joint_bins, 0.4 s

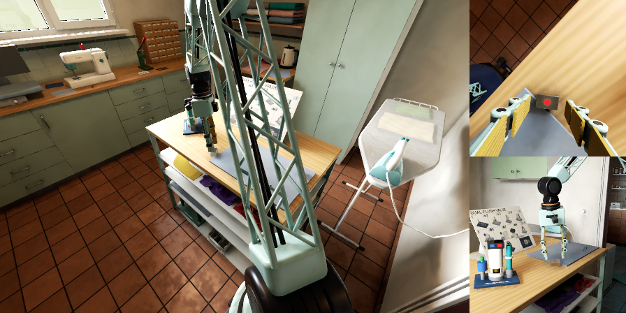R joints 29 38 100 -6 51 -62, 658 -373 67, -17 0 -99, 60 -79 -11, 71. Torso joints 82. Camera 37 147 642, 52 -57 -64, -74 -67 0

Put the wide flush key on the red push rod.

128 132 133 127 120 129 92 128
